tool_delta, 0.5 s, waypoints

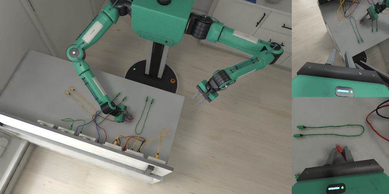R -26 1452 453, 64 77 -9, -15 1 -99, 28. L 351 1145 472, -35 92 -17, -61 -9 79, 31. Base. Camera 1468, 5 92 39, 100 -6 0

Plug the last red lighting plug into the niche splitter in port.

R499499501500500500472 L500500500 B500501500
